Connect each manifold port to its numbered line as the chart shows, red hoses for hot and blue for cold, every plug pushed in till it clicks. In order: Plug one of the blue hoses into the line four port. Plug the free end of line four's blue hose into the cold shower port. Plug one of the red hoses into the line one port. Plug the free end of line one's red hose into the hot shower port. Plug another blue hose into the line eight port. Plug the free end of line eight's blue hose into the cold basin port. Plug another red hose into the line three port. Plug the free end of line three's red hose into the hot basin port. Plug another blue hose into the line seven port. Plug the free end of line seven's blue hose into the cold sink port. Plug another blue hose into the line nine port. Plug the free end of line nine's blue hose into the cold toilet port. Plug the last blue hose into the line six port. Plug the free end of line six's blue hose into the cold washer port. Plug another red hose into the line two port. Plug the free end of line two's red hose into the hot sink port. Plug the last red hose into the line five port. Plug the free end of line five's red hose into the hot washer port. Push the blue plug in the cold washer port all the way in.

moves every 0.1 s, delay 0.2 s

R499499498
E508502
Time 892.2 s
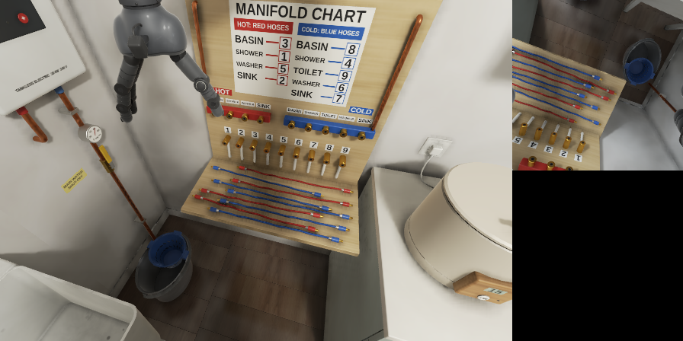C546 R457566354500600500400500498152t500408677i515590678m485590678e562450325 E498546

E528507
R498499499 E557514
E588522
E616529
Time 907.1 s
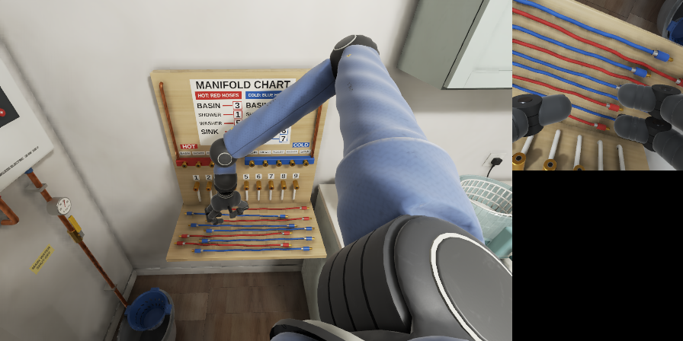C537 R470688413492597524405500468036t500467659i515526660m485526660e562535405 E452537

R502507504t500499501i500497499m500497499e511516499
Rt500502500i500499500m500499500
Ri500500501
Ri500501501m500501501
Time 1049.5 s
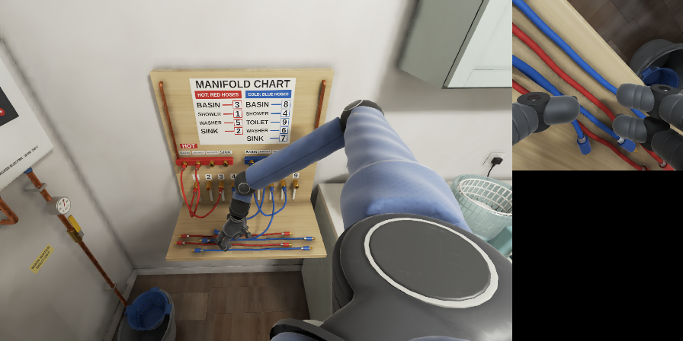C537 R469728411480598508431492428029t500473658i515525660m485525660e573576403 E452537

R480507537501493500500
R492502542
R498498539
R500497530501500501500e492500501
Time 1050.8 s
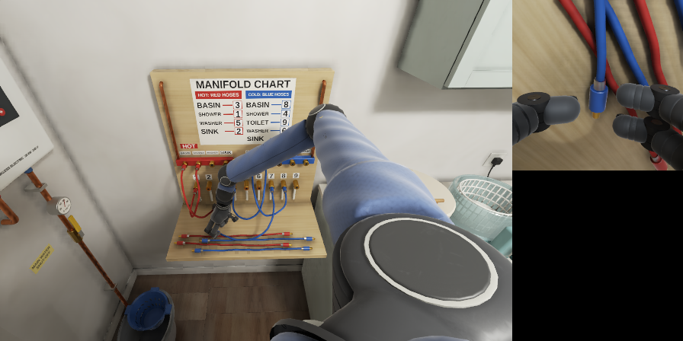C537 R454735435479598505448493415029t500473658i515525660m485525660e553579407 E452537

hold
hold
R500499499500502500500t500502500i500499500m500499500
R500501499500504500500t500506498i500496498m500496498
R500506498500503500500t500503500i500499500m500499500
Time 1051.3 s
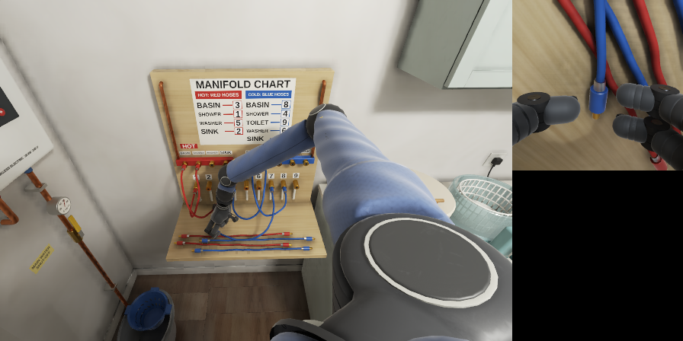C537 R454735435479598505448493415029t500473658i515525660m485525660e553579407 E452537

R500511497t500505498i500496498m500496498
R500511498t500507497i500494498m500494498
R500508499t500499500i500500501m500499500
R500506498t500501500i500498500m500498500
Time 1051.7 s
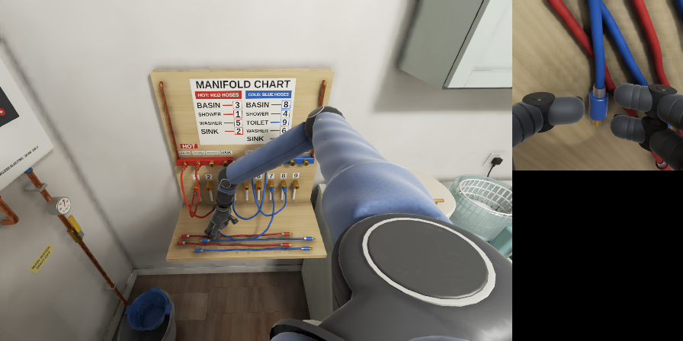C537 R454739435479598506445493417022t500478657i515523659m485523659e552582407 E452537

R500504498t500495503i500502502m500503502
Rt500497502
Ri500503503m500502501
R501501499i500504504
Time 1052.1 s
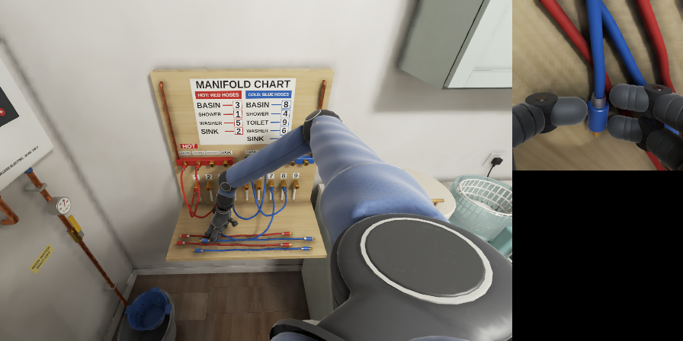C537 R453742435479598506445493417017t500480657i515519657m485520659e550584407 E452537

hold
Ri500505505
Rt500506500i500499503m500495500
Ri500498502
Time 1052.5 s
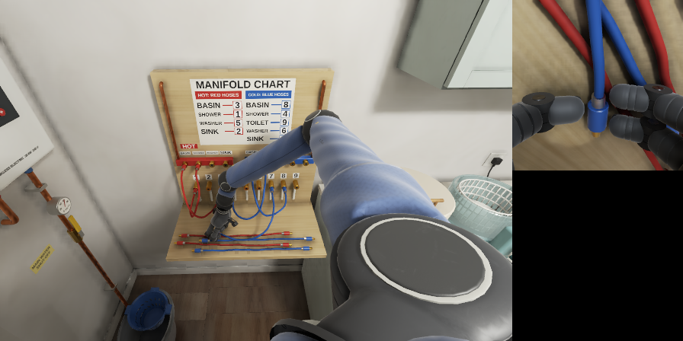C537 R453742435479598506445493417021t500477658i515519658m485521660e550584407 E452537

Ri500497502
Rt500499500i500503502m500499500
Rt500500499i500501501m500499499
Rt500502498i500500501m500498499
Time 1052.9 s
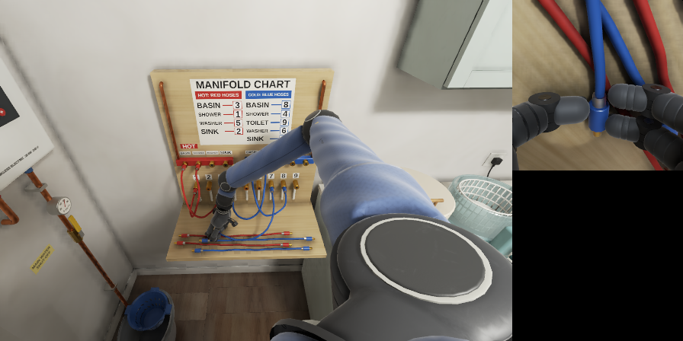C537 R453742435479598505445493417013t500482659i515518658m485518660e550584407 E452537

hold
hold
Ri500499502
Rm500497499
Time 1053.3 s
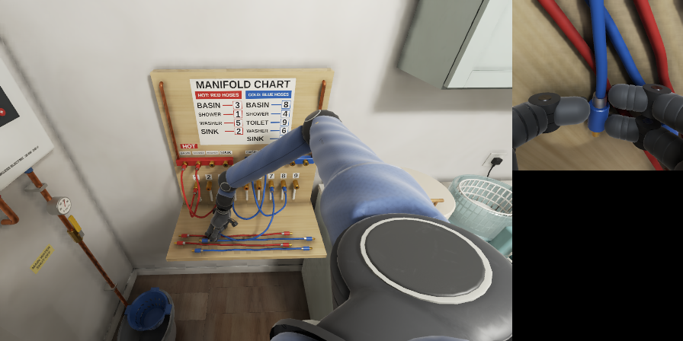C537 R453742435479598505445493417013t500482657i515518657m485517659e550584407 E452537

Rt500502499i500498501
Rt500503499m500497499
Rm500497499
Ri500498501
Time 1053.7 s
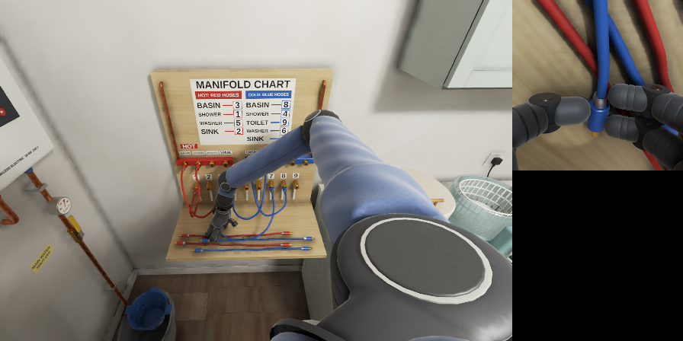C537 R453742435479598505445493417012t500482657i515518657m485517659e550584407 E452537

hold
hold
R502498500
R502495501
R505493505t500503499i500497500m500496498
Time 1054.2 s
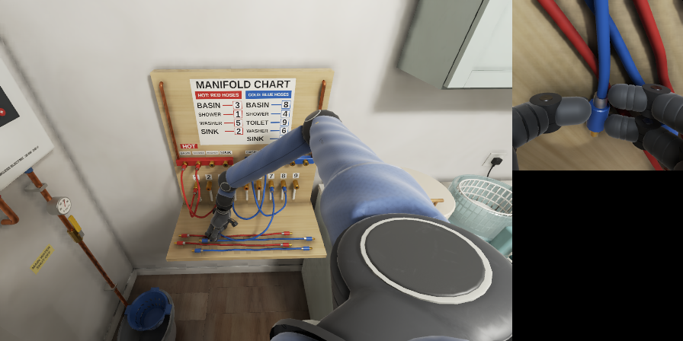C537 R453742435479598505445493417012t500483657i515518658m485517660e550584407 E452537

R508492510
R510495513i500498500m500496499e502498500
R510500513t500502499i500499500m500497499e499501500
R507504510e495504500
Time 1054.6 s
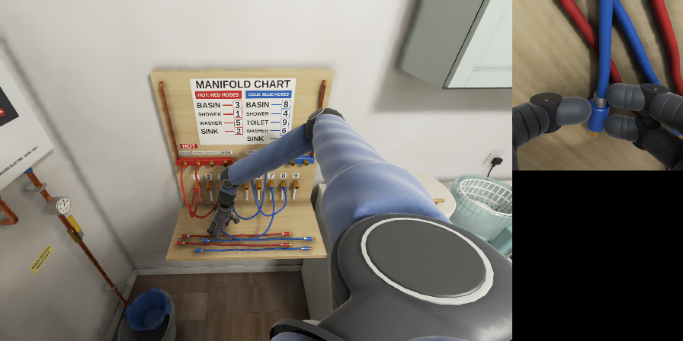C537 R456740438479598506445493417011t500483658i515517659m485517660e553582406 E452537

R503506505
R501503501
hold
Rt500503499i500498500m500496499
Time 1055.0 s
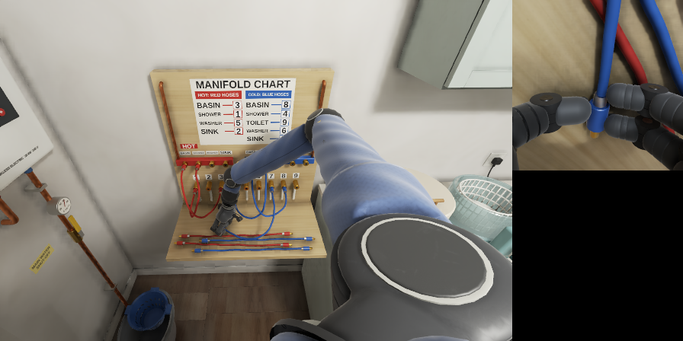C537 R459742442479598506445493417011t500483658i515517659m485517660e552583406 E452537

hold
Rt500505498i500496499m500494498
Rt500510495i500493497m500491496
Rt500512494i500491496m500489495
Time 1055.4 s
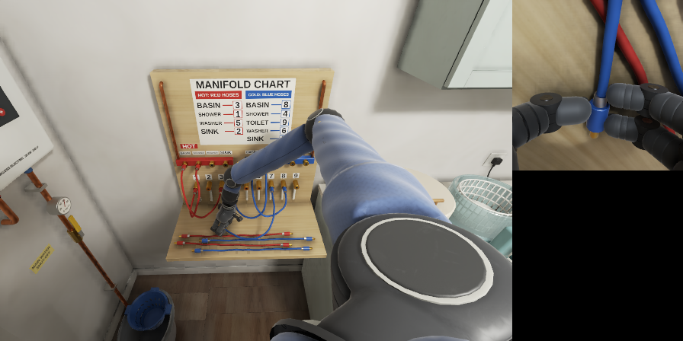C537 R459742442479598506445493417011t500483658i515516659m485517660e552583407 E452537

Rt500508495i500495497m500493496
Rt500500499i500501500m500499499
Rt500494501i500506501m500504500
Rt500493501i500506501m500505500
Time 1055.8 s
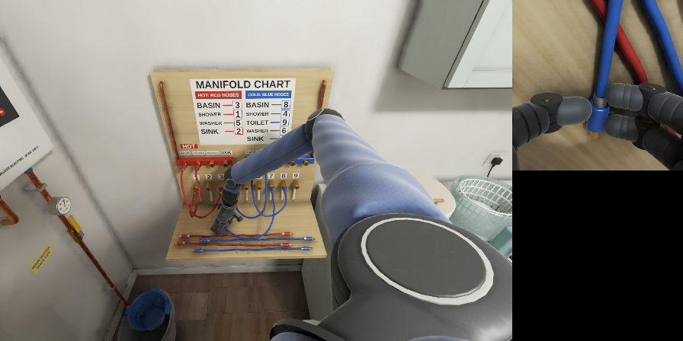C537 R459742442479598506445493417010t500483658i515515659m485517660e552583407 E452537

Rt500493501i500506501m500506501
Rt500497500i500502500m500503500
Rt500499500i500502501m500501500
R500499499t500501500
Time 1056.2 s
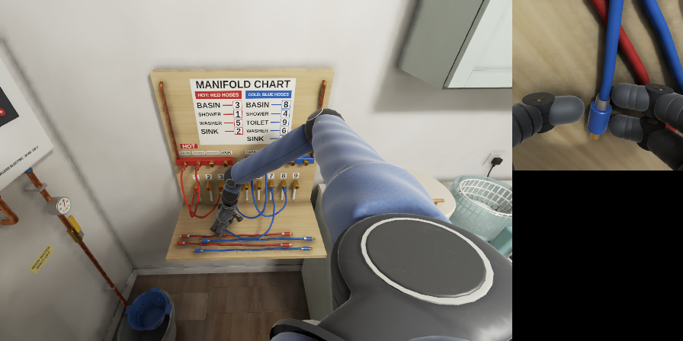C537 R459742442479598506445493417023t500476659i515521660m485522660e552583406 E452537

R500501499i500500501m500499500
R500502498
R500502499
R500502499t500504500i500497501m500496500
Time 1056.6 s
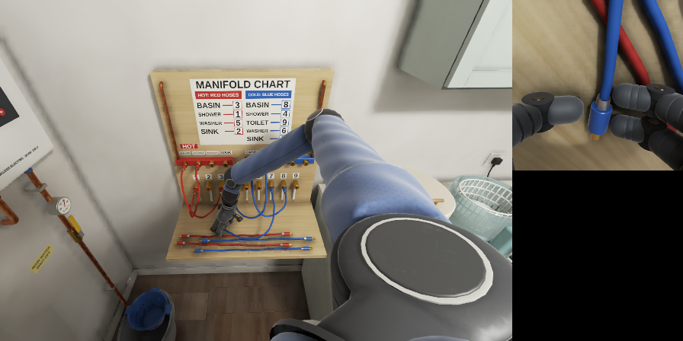C537 R459743442479598506445493417022t500477659i515521659m485522660e552583407 E452537

Rt500505500i500496501m500495500
Rm500495500
Rt500503500i500496501m500495500
Rt500498500m500501500
